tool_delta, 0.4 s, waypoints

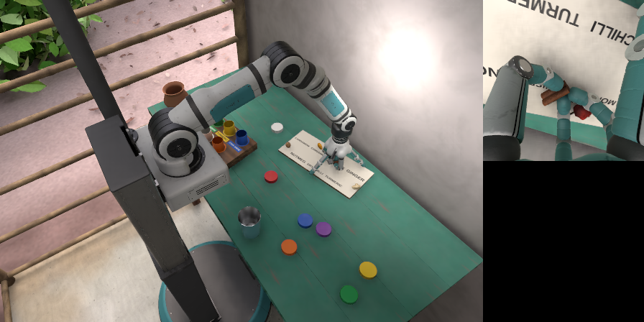R 296 1109 901, 0 100 0, -13 0 99, 12, tips 0 -14 133, 109 -35 133, 8 11 133, -8 12 132, -107 -35 134. Base. Camera 1123, -6 76 65, 100 9 0

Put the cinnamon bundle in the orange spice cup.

R505502467500500500488t500506496i489504508m498496497r502496497l507503505 B500500500
